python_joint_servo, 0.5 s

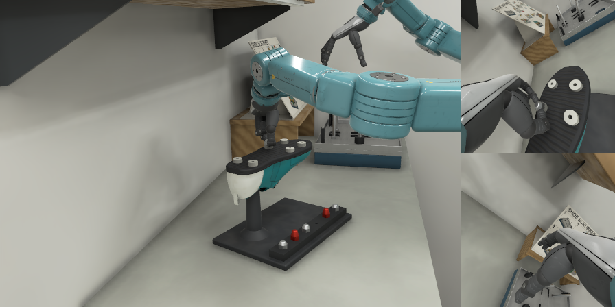R joints 118 41 -72 99 78 -98 55, 533 -195 353, 0 0 -100, 100 0 0, 96, tips 15 -12 123, 21 106 124, 4 106 125. L joints 104 44 -85 78 102 -64 -18, 608 212 195, -1 1 -100, -64 77 1, 9, tips 18 -30 107, 18 -63 108, 7 -45 63. Torso joints 274. Base. Camera 197 1125 470, 47 -84 -28, -88 -48 -5
right.servo_j([2.060, 0.724, -1.249, 1.730, 1.359, -1.716, 0.954])
right.gripper.move(0.096)
right.move_thumb(0.015, -0.012, 0.123)
right.move_index(0.021, 0.106, 0.124)
right.move_middle(0.004, 0.106, 0.125)
left.servo_j([1.814, 0.773, -1.483, 1.363, 1.786, -1.119, -0.309])
left.gripper.move(0.009)
left.move_thumb(0.018, -0.030, 0.107)
left.move_index(0.018, -0.063, 0.108)
left.move_middle(0.007, -0.045, 0.063)
torso.move(0.274)
base.move(0.000, 0.000, 0.000)

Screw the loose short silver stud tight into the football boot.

right.servo_j([2.062, 0.723, -1.248, 1.728, 1.360, -1.717, 0.953])
left.servo_j([1.974, 0.736, -1.694, 1.673, 1.191, -1.285, 1.111])
left.gripper.move(0.015)
left.move_thumb(0.017, -0.025, 0.107)
left.move_index(0.017, -0.068, 0.108)
left.move_middle(0.006, -0.044, 0.073)
torso.move(0.273)
